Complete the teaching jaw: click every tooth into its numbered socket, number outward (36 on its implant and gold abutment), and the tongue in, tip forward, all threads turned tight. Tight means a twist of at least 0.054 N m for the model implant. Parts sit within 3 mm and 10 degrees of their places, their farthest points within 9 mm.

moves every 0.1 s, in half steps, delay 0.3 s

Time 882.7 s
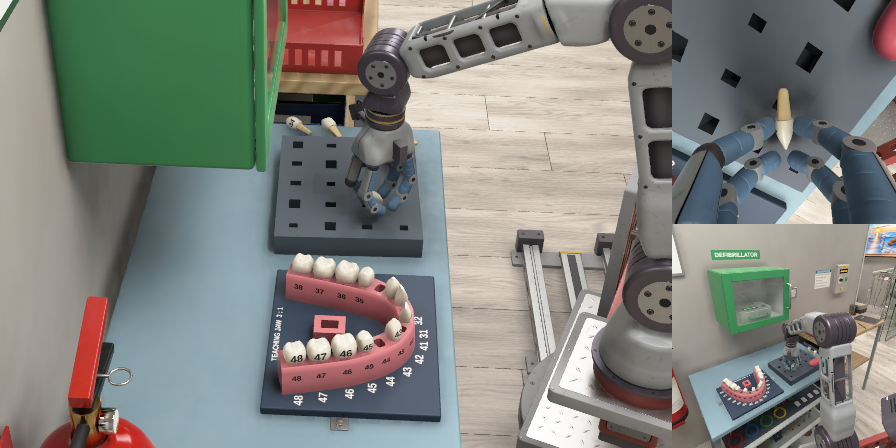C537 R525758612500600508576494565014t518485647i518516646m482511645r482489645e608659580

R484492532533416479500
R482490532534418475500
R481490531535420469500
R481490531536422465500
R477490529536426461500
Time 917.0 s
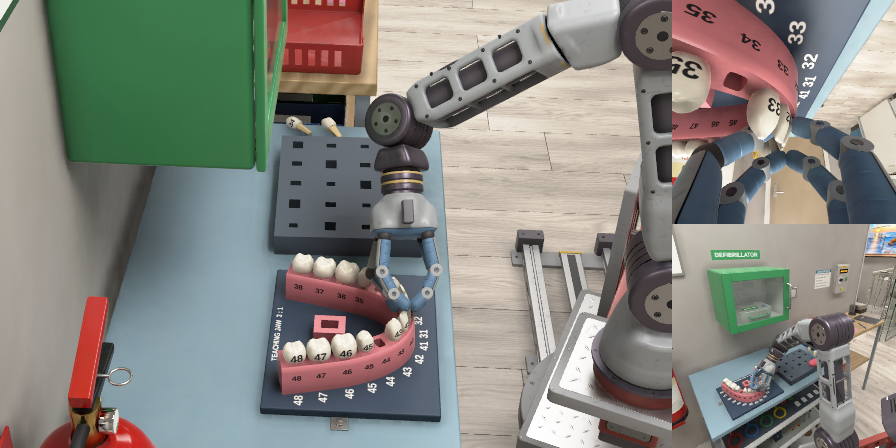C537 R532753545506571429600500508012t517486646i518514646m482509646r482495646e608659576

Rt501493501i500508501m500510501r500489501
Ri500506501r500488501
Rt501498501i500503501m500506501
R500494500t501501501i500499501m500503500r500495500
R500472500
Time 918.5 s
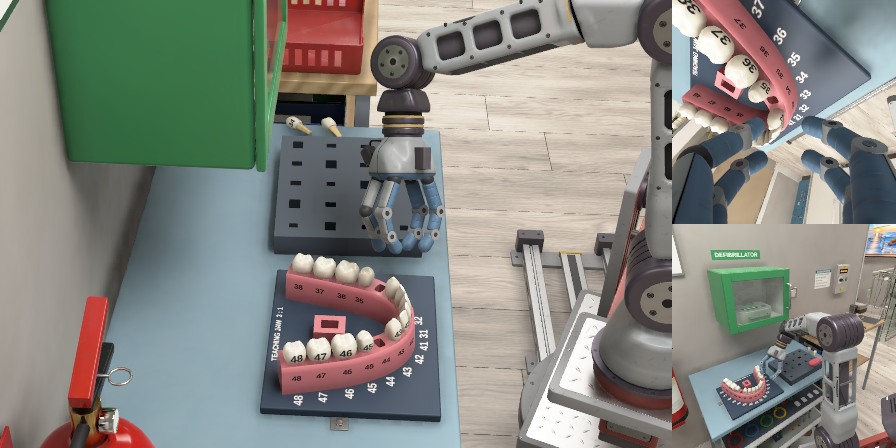C537 R530743572500586449571536561034t518475647i518525647m482525647r482475647e616658578

R486506618536424532500
R483506619538422529500
R481504618539422525500
R479504617540420519500
R478504616541420515500
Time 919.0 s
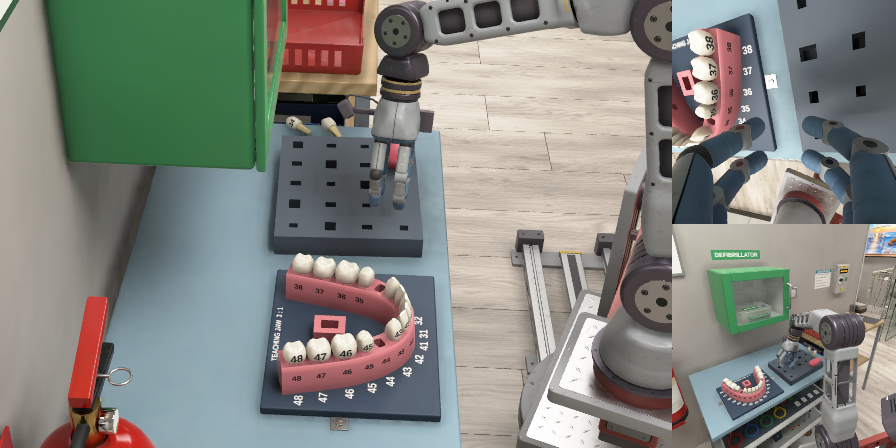C537 R527745603493597475501525597034t518475647i518525647m482525647r482475647e613658581

R476504616543420511500
R474504615545420506500
R472506614545420501500
R473508612545422497500
R471512611547422491500
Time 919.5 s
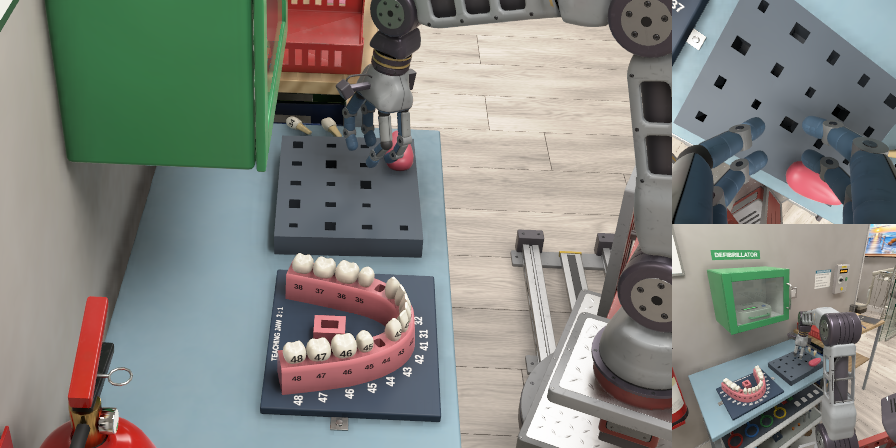C537 R521746635485599503433487573034t518475647i518525647m482525647r482475647e608660587

R470520609548424488500
R470528604550426484500
R470536598549428481500
R472544588546436478500
R476546572539448479500
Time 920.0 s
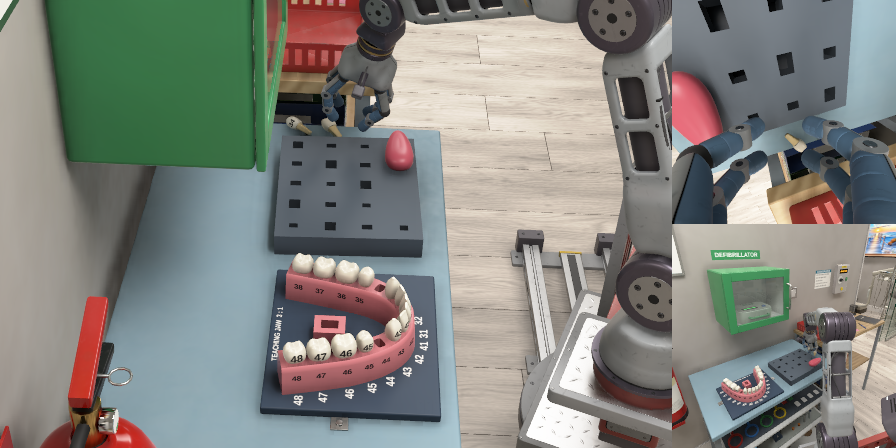C537 R513749666479593531403477502034t518475647i518525647m482525647r482475647e599664596

R486544544525468487500
R492534520513484495500
R496518505
R500508500
hold
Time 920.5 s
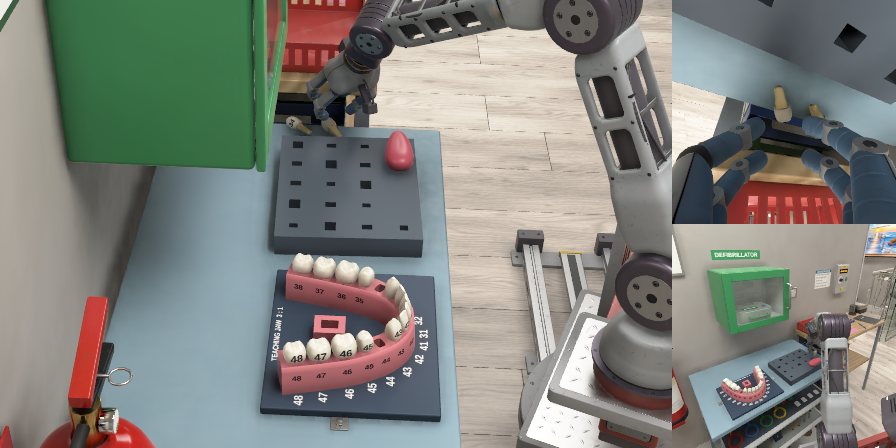C537 R507759685474584548411499454034t518475647i518525647m482525647r482475647e592669603

hold
R496510505500502500500
R494520510500504500500
R493524512
R495522513t500502500i500498500m500498500r500502500
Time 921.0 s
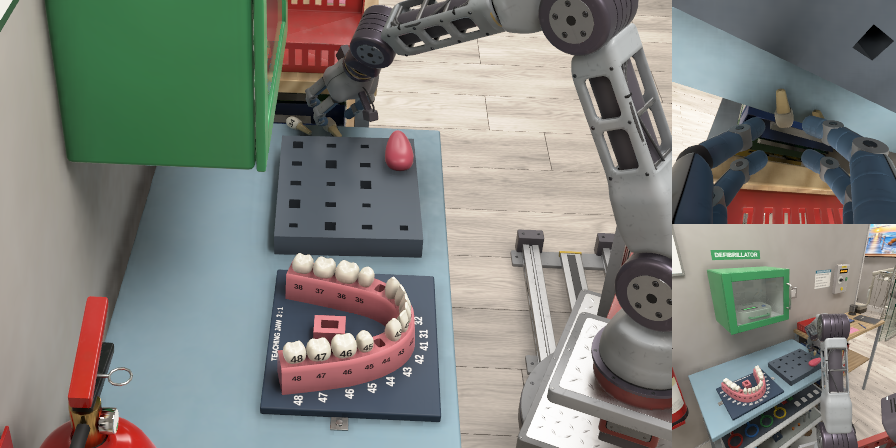C537 R507761685474583549412500453034t518475647i518525647m482525647r482475647e591669603

R495522513t500506500i500494500m500495500r500505500
R494518510t500509500i500491500m500491500r500509500
R496512509t500505500i500494500m500495500r500505500
R498506504t500505500i500494500m500495500r500505500
Rt500502499i500497499m500498499r500502499
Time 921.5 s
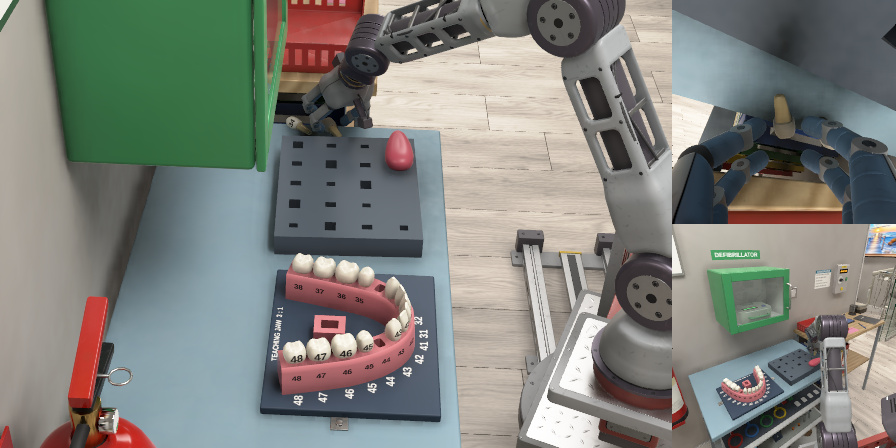C537 R505767689475583550411500454027t518479647i518522647m482522647r482479646e587672606

Rt500503499i500495498m500496499r500503499
Rt500504499i500494498m500496499r500504499
hold
R500496500
R502474494
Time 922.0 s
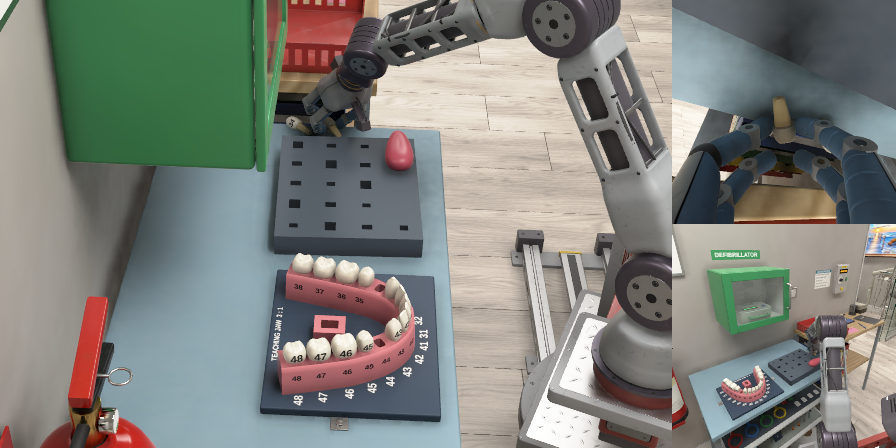C537 R505768689475583550411500454018t518483647i518517647m482516646r482485646e587672607

R504450484500504500500
R509430458498512499500
R515426428497520501500
R522448401497528501500
R527478388499532502500
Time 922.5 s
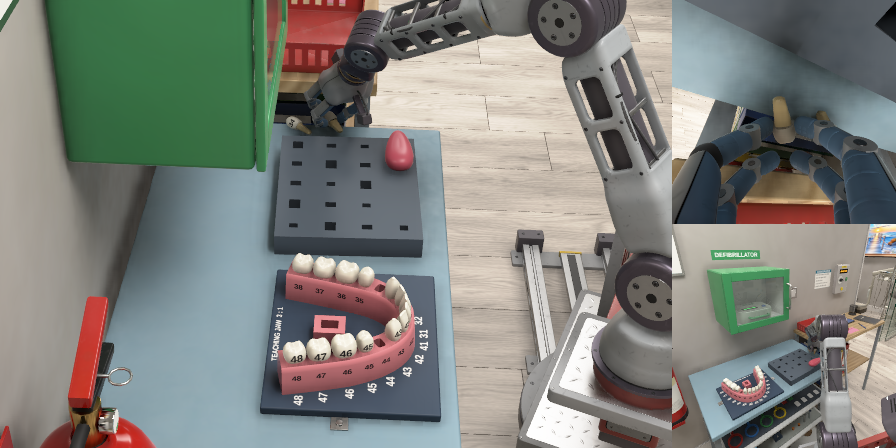C537 R506761687476583550410500456018t518484647i518517647m482513646r482488645e591669602

R526504392500530500500
R521520407500526500500
R513534443500516500500
R506538476500508500500
R502526494
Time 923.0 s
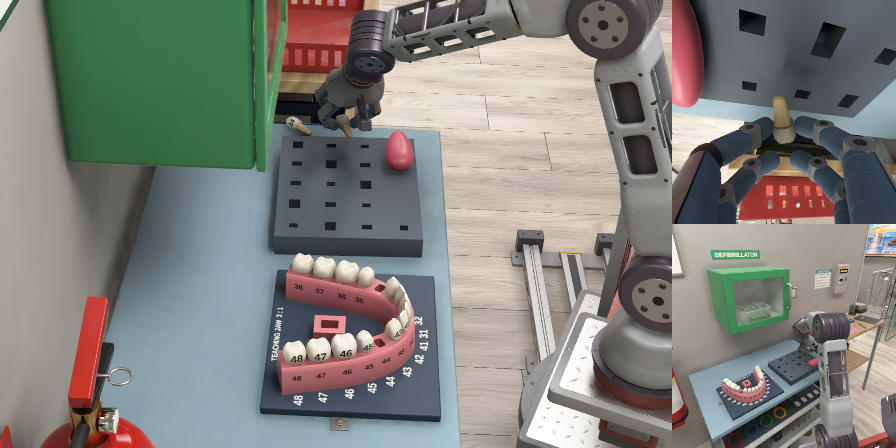C537 R512753661488583554402499480018t518484647i518517647m482513646r482488645e598663588

R499510497498500499500
hold
hold
R500500500502500501500t500503499i500496499
R500500500504500502500t500501500i500499500
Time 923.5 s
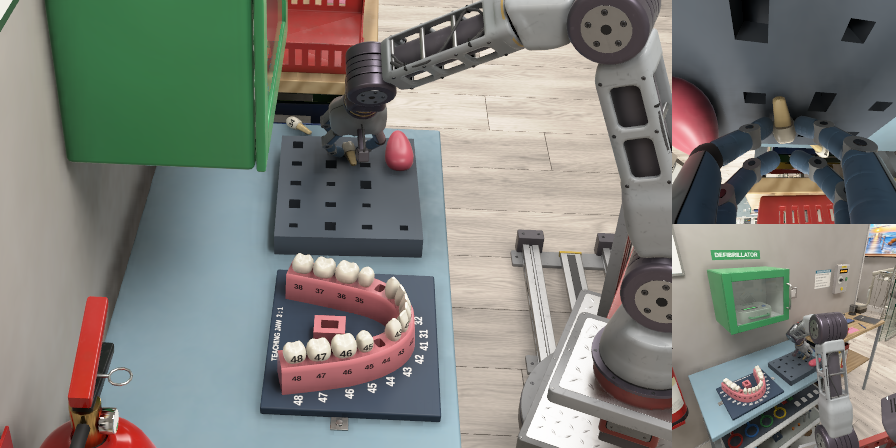C537 R513759655491583555401499486018t518484647i518517647m482513646r482488645e596663588

R500500500502500501500t500499500i500501500
R500500500498500499500m500501500r500499500
R500500500496500498500t500499500i500501500m500502500r500498500
Rt500499500i500501500
Rt500497500i500503500m500504500r500496500
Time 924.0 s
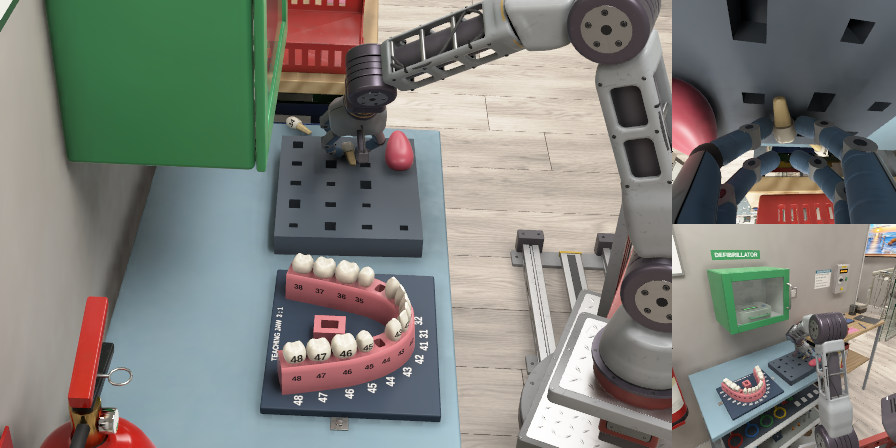C537 R513759655491582556401498486020t518483647i518518647m482513646r482488645e597663587

Rt500494500i500506500m500507501r500492501
Rt500493500i500506500m500509501r500490501
R501492503499502502500
R501472503497506503500t500498499m500505500
R503460503490520509500
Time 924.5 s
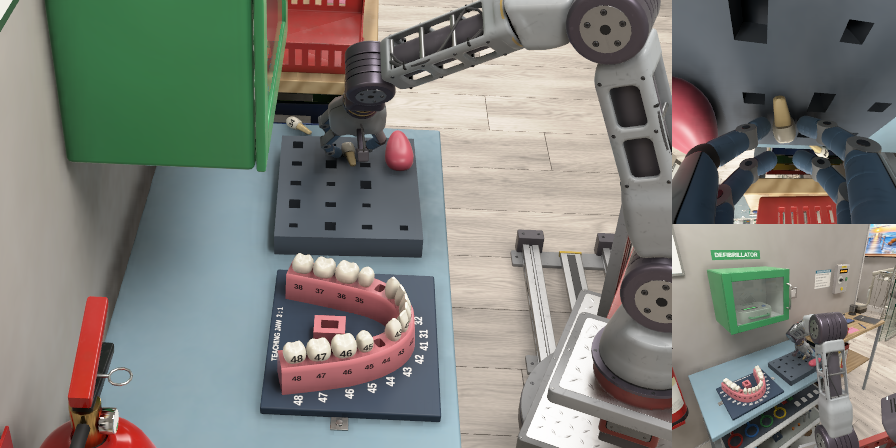C537 R513759655491583555401499486028t518478647i518522647m482519646r482482646e596663588

R506468507478544521500r500499500
R509480510468564530500r500499500
R511488511464576530500i500500499
R510492508462582528500
R508496506464586524500
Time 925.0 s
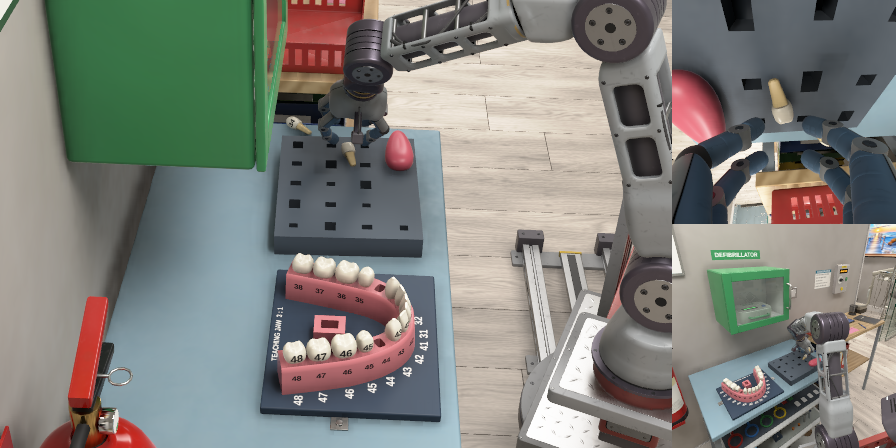C537 R514752656493588546401487510035t518475646i518525647m482525646r482476646e598663589

R507498503464588518500
R506502500465588511500
R504500500465588505500
R503500499468590500500
R499500497470590494500
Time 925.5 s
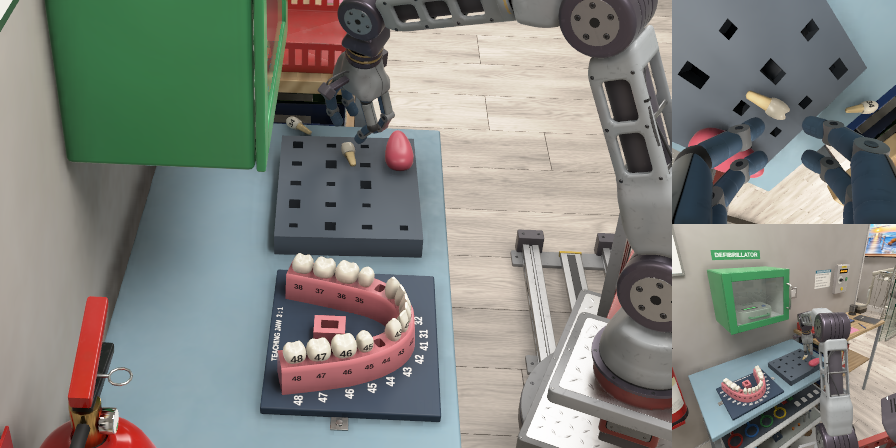C537 R517751657498598517443485581035t518475646i518525646m482525646r482475646e594666597

R497500497470590490500
R494498498470590483500
R493496501472590478500
R491496501473588471500
R488496502474586468500
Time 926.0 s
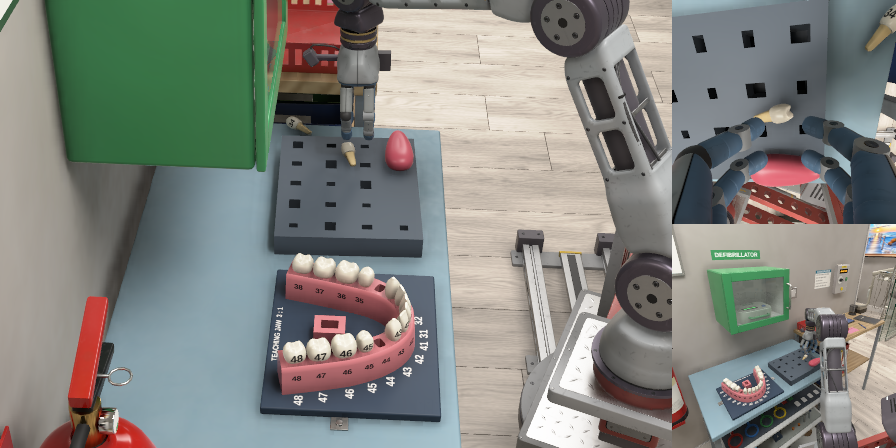C537 R517750655505599486523512597035t518475646i518525646m482525646r482475646e587673608

R486498503476582464500
R487498505478576460500
R489504506482562464500
R494516504488538478500
R497518501494518489500
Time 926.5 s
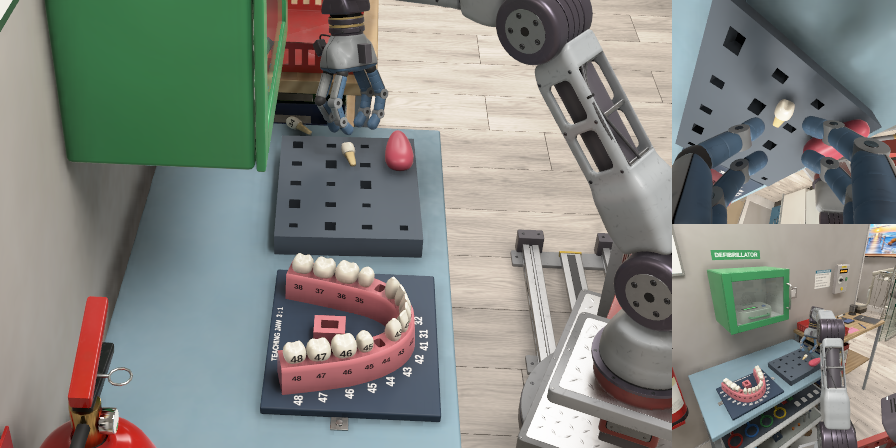C537 R514749655511590458588511547035t518475646i518525646m482525646r482475646e577685620

R498512499
R498504499
hold
hold
R502510496
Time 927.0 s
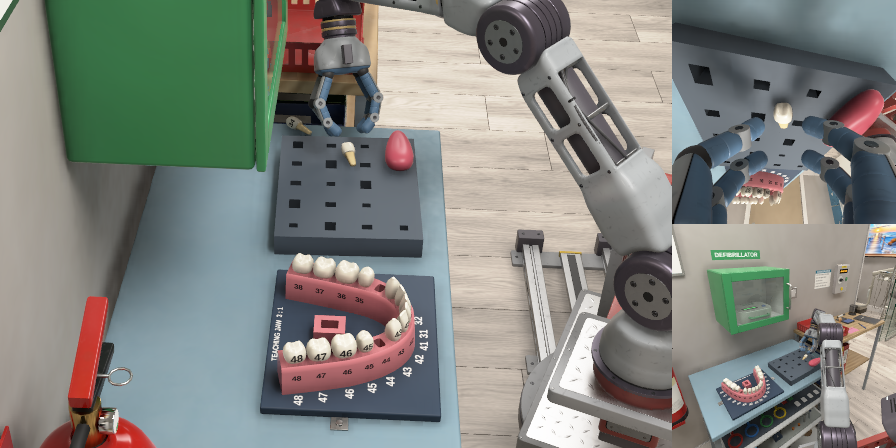C537 R513752655513585448597500523035t518475646i518525646m482525646r482475646e575689624

R504520491500498500500
R504522486
R504522486t500501500i500499500m500499500r500501500
R504522486t500504500i500495500m500495500r500505500
R503520488t500508500i500492500m500492500r500508500
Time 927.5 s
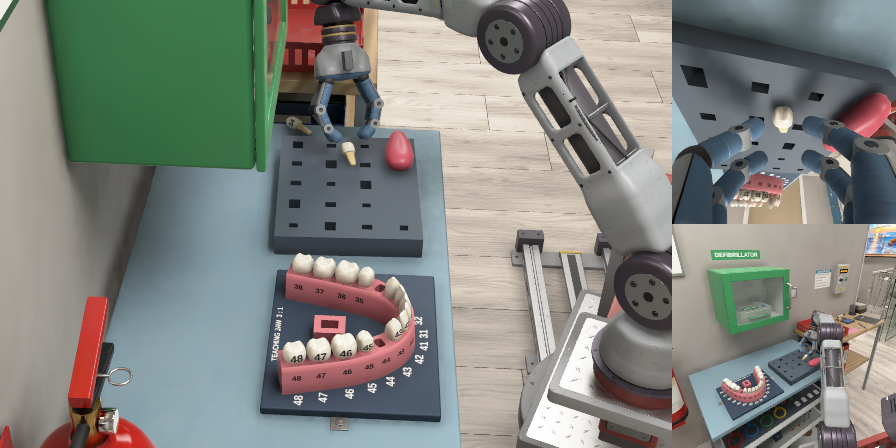C537 R513755653513585448597500524035t518475646i518525646m482525646r482475646e575688623

R500512494t500510500i500490500m500490500r500510500
Rt500502499i500496499m500496499r500504499
R500500500t500499500i500501500m500500501r500501500
Ri500501500m500499500r500502500
Rt500502500i500497500m500498500r500503500
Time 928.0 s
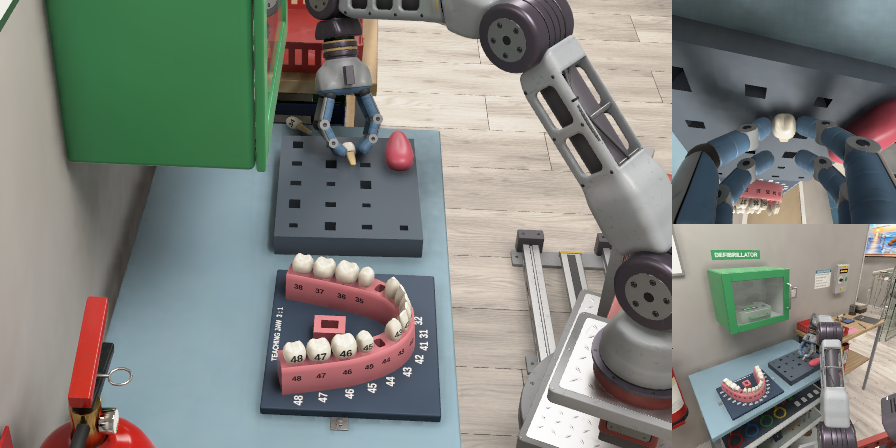C537 R514759651513585448597500524020t518483646i518518647m482516646r482484646e575687622

Rt500503500i500495499m500496499r500504499
Rt500501500i500499500m500499500r500501500
R501498498t500501500i500498500m500498500r500502500
R500484494500494504500t500502499i500497499m500497499r500502499
R503472488500484511500t500503499i500495499r500503499
R505474472502464522500m500497499
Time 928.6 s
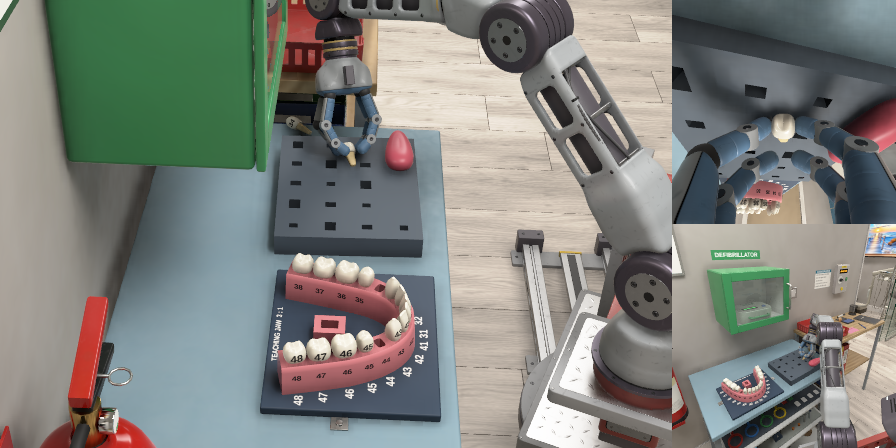C537 R514759651513585448597500524020t518482647i518518646m482515646r482486646e575687622

R510484454504444536500r500502500
R513486447506432544500
R517486449506426544500t500503499
R514488450507424540500
R514490450507424540500
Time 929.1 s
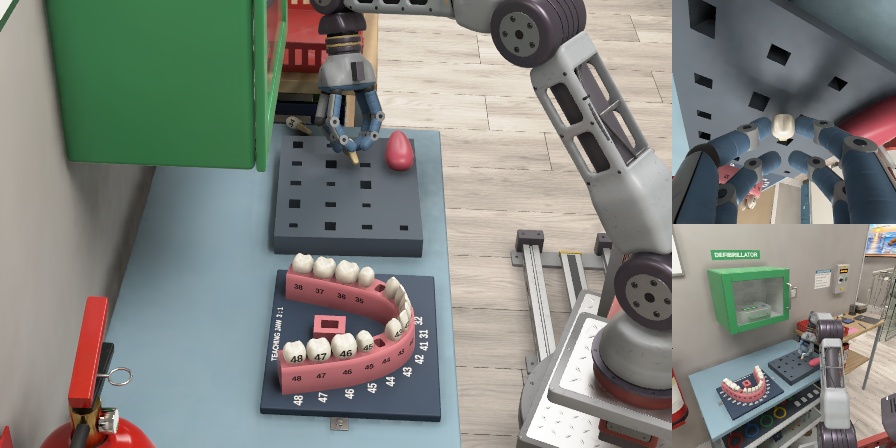C537 R516754644510588454583518553019t518482646i518517647m482511645r482489645e582677612

R510492450508422538500
R505492450509420536500
R498496447510420534500
R494498446510420534500
R488500445511420531500
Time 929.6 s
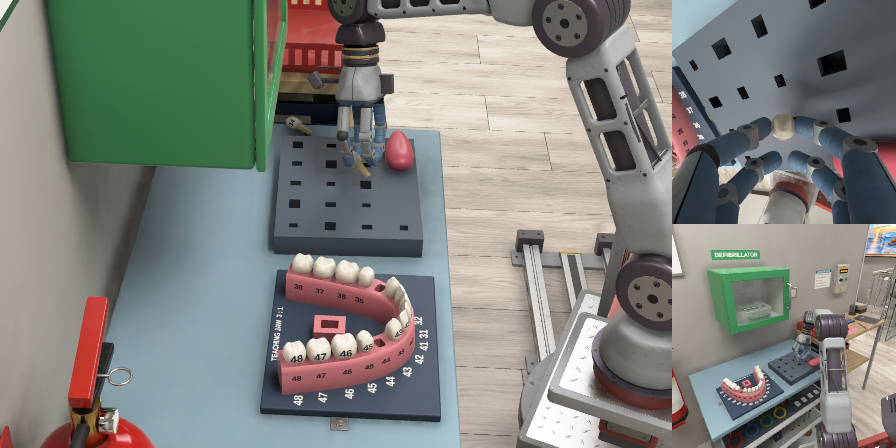C537 R519751630505594465518533593019t518482646i518517647m482511645r482490645e592667599

R484502446510420528500
R478502448510418524500
R477502451511416520500
R471502451510416517500
R466502451509418515500
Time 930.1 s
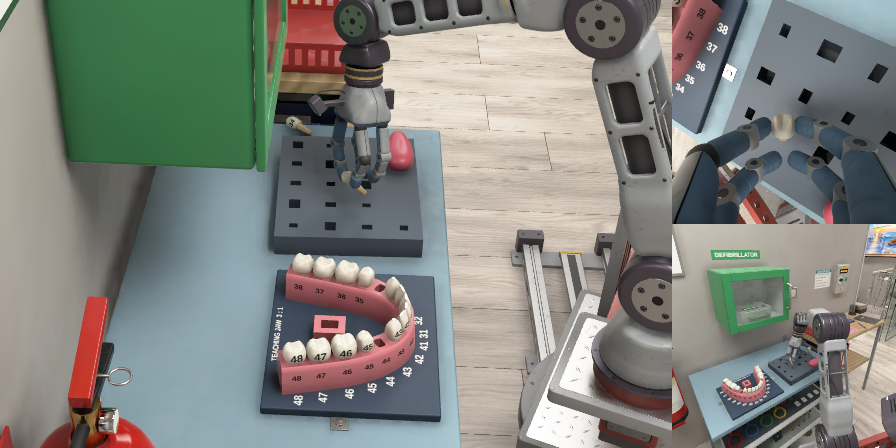C537 R516751616499597476442519579019t518482646i518517647m482511645r482490645e597663589

R465502453510422513500
R468504458509430510500
R477514473506454507500
R488522486503476503500
R498516495
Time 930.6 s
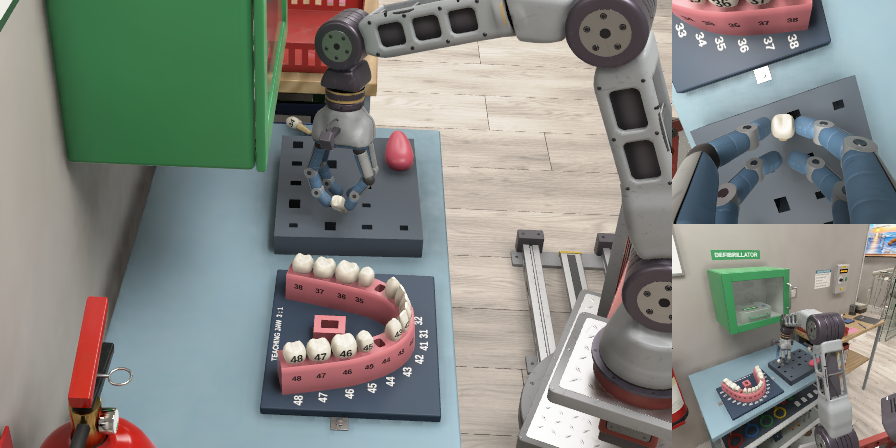C537 R508752603500599485402503518019t518482646i518517647m482511645r482490645e594664584

hold
hold
hold
R498498499506500502500
R499500497511500505500
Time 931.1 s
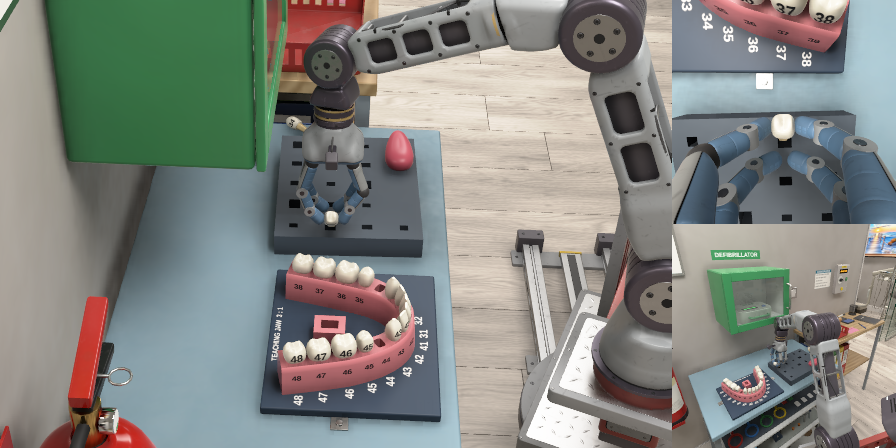C537 R506755601500599487400500501019t518482646i518517647m482511645r482490645e592664584

R501504498509500504500
R500510504506500502500
R500514506504500502500
R499516508
R501510509
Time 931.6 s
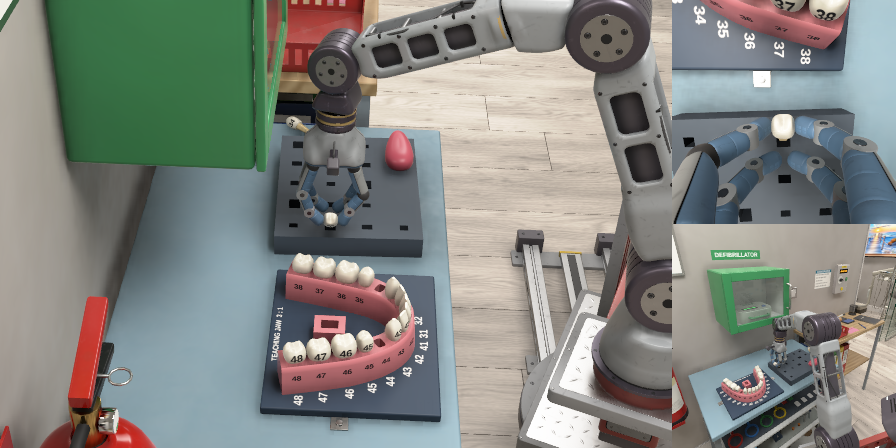C537 R506756601498600493400498501019t518482646i518517647m482511645r482490645e594664582

R502502512
R501496513
R500494515
R499492517
R500492520
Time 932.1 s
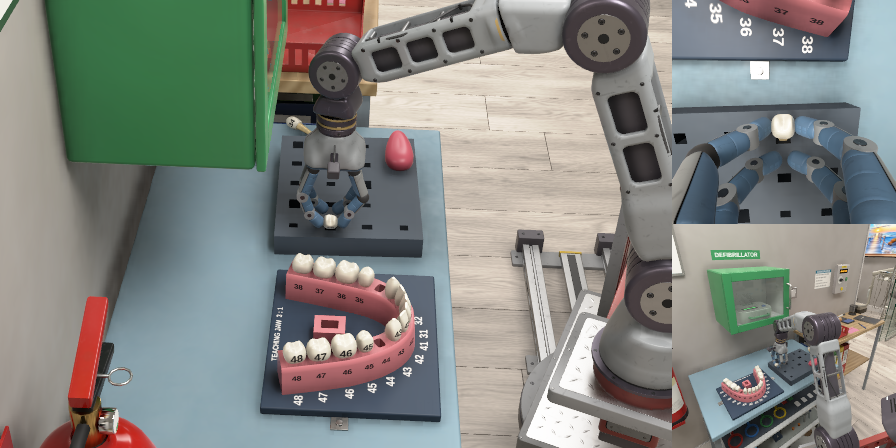C537 R506758604497600494400497501019t518482646i518517647m482511645r482490645e593664583

R500494520
R501496518504500500500
R501496509513500501500
R500496500522502500500
R500494494533502499500
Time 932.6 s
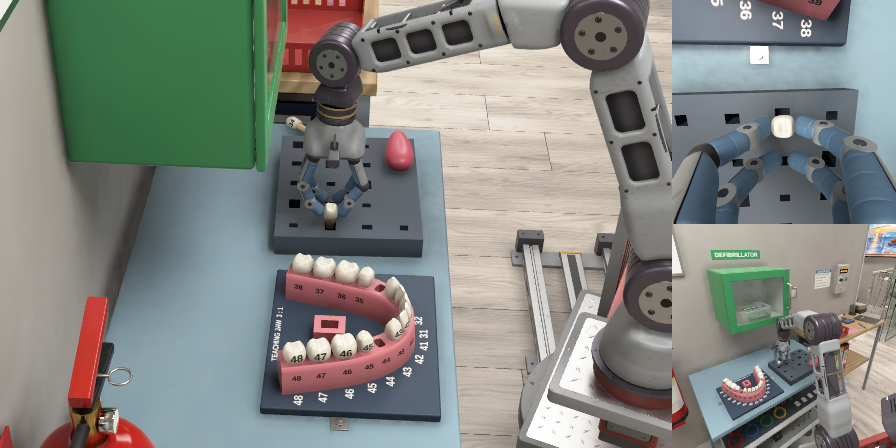C537 R506756609497600495400497501019t518482646i518517647m482511645r482490645e593664585

R499494493542502498500
R499494491546500499500
R499496491548500498500
R500494489550502499500
R500498489548502498500
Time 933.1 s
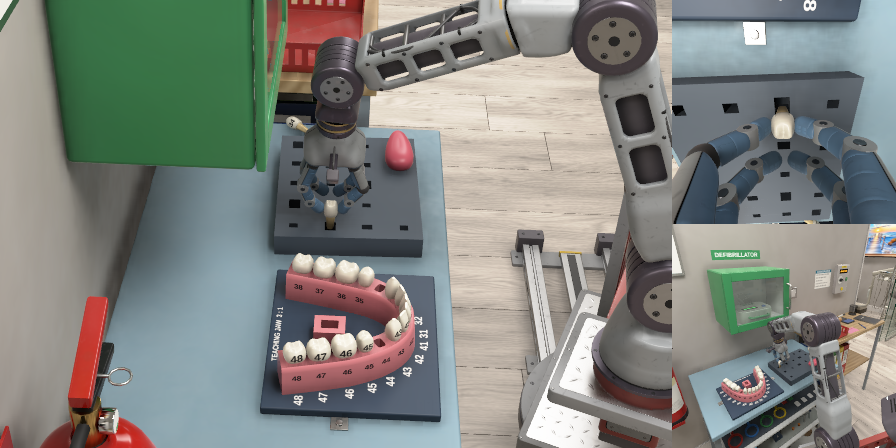C537 R506755609498597526400498501018t518482646i518517647m482511645r482490645e595663578

R499498491546502499500
R499498491543502501500
R499498493534500501500
R500500496522500498500
R501500498512500498500
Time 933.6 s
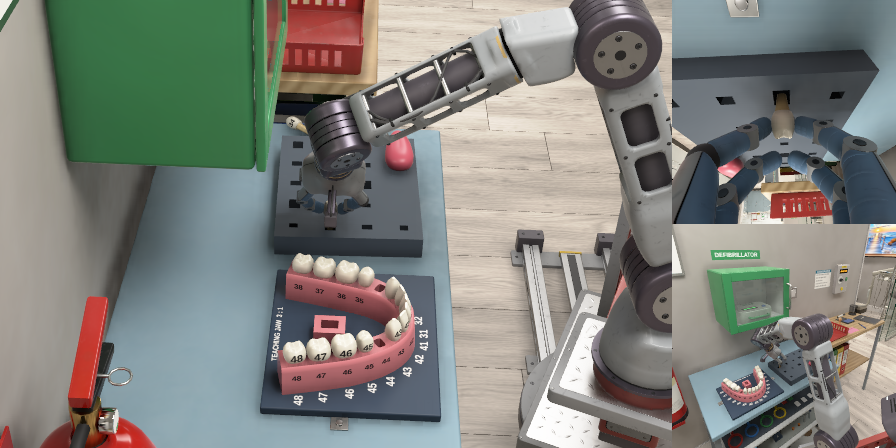C537 R506753607499577564400497502018t518482646i518516647m482511645r482490645e592664571

hold
hold
hold
R500478500
R502454496498498499500
R505436478489484491500
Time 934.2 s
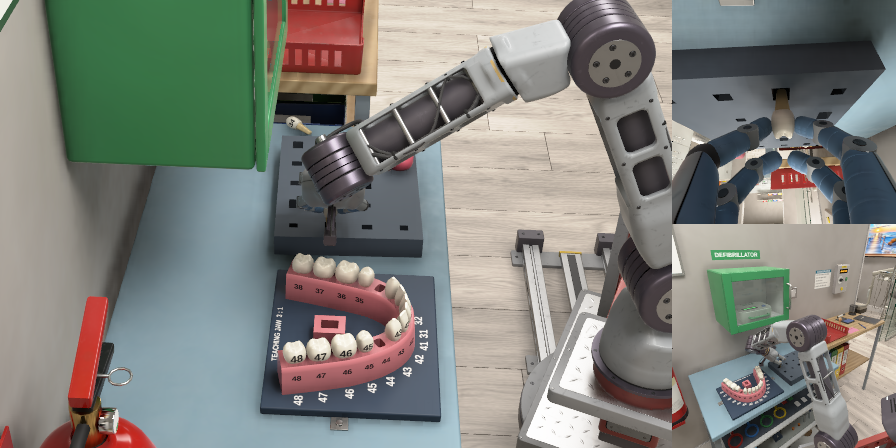C537 R506753607499569572400497501018t518483646i518516647m482511645r482490645e590665569

R506434455479466483500
R511434433472448480500
R512442418468434478500
R513458410467426480500
R513476406470422483500
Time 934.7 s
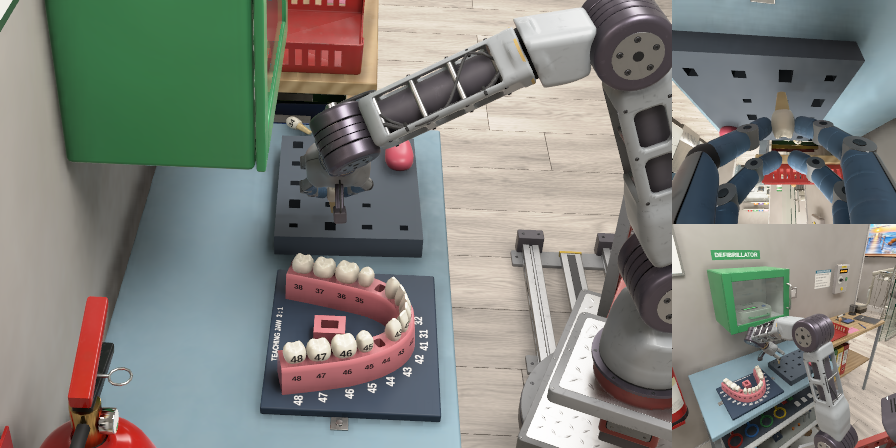C537 R507740600493577564401505484018t518483646i518516647m482511645r482490645e603660569

R517488403474418489500
R517496401477418497500
R517500401481418505500i500496498
R520502400483416510500t500502500
R523504399487416516500
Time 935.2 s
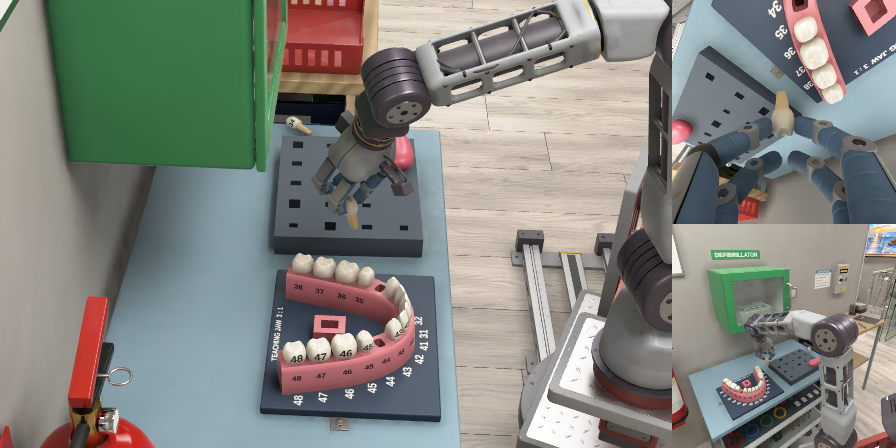C537 R510732574473592528438505422017t518483646i518516647m482511645r482490645e621657571

R525506398490418524500i500497499
R527510399492420529500
R527516405495426533500
R522530420498440532500
R517544442500458526500
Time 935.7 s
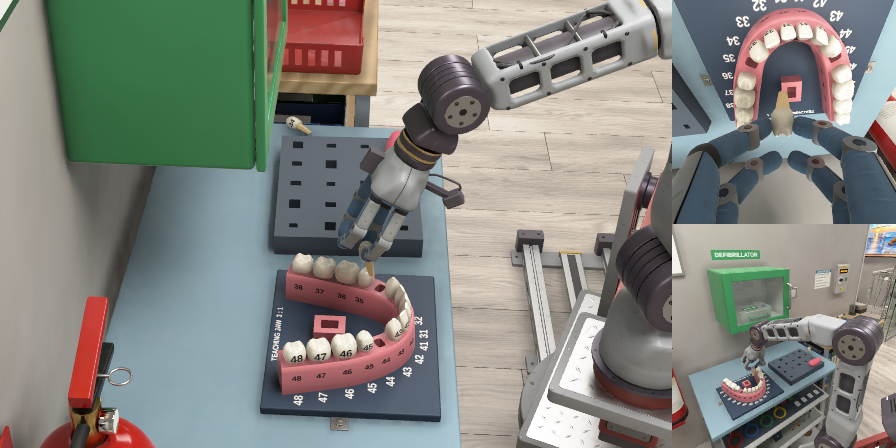C537 R516732546453587488509492401017t518483647i518515646m482511645r482490645e637656574

R510552472500478515500
R503548493t500504499m500499500r500501500
R502528501
R502510501
hold
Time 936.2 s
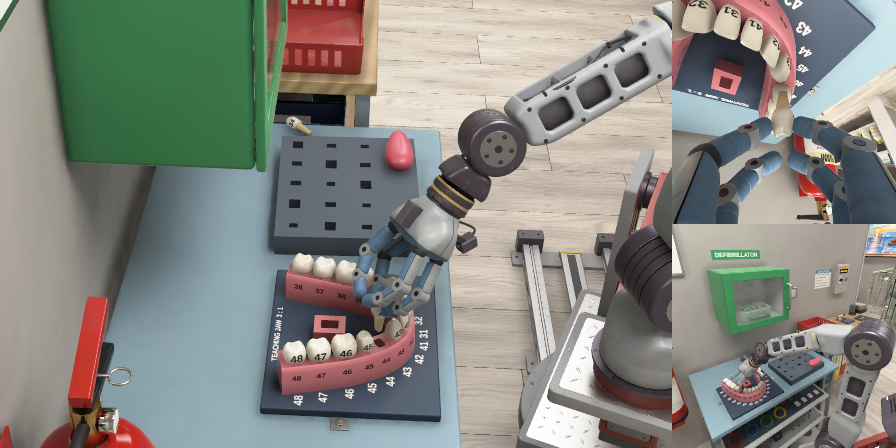C537 R520741530444576466549497413017t518483647i518515646m482511645r482490645e638656575

hold
R497498497505500493500
R495498496510500487500
R493498495513502484500
R493500495515502485500
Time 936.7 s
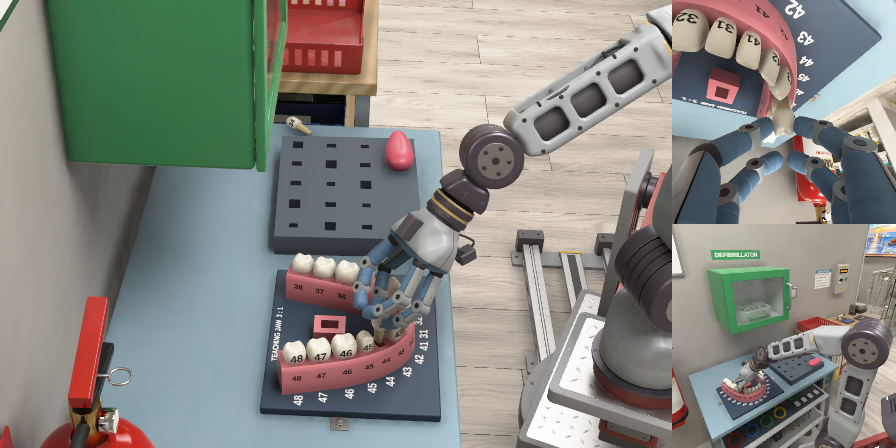C537 R520744530444576466549497413016t518484647i518516646m482510645r482491645e637656574

R494510498511502489500
R498522499
R500528500
R500526500
R500518500
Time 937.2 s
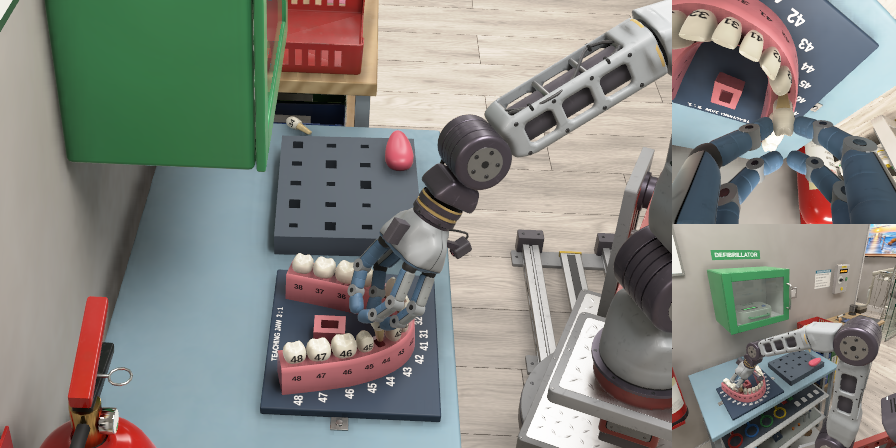C537 R519745529454585476547501412016t518484647i518516646m482510645r482491645e631656572

hold
hold
hold
hold
hold
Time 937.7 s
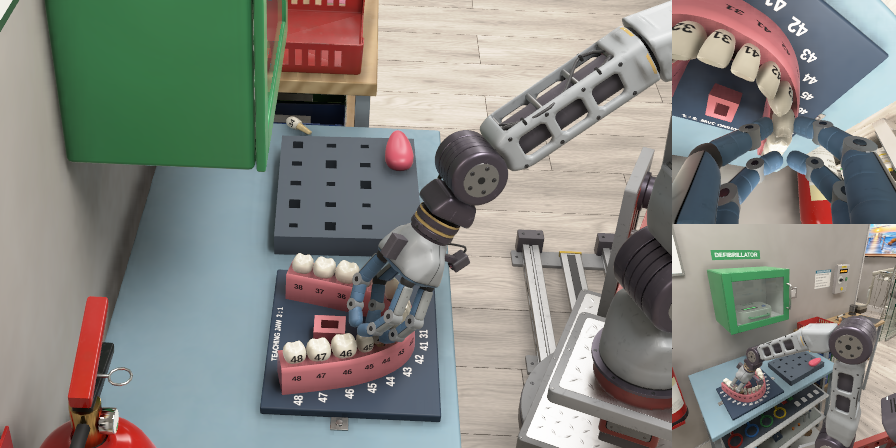C537 R519750529454585476547501412016t518484647i518516646m482510645r482491645e630656572

R500498500
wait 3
R498506499t500506497i500491497m500495498r500505498
R498510499t500512495i500483494m500487494r500513494
R500512500t500516493i500477490m500482491r500518491
R500514500t500519491i500473487m500480489r500520488
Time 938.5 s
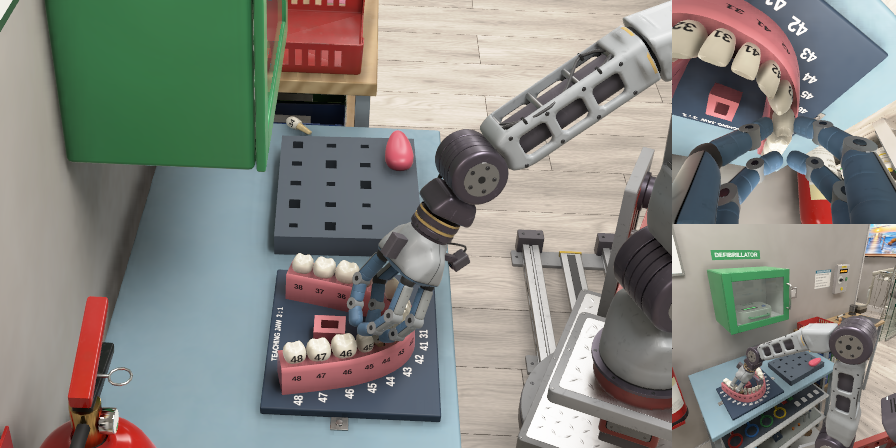C537 R519750529454585476547501412016t518484646i518516646m482509645r482492645e629656572

R498518499t500522489i500469484m500476486r500524485
R498520499t500525487i500465480m500473482r500527482
R496520498t500528484i500461476m500469478r500531478
R496526498t500530482i500458472m500466475r500534474
R494528498t500531481i500456470m500465473r500535472
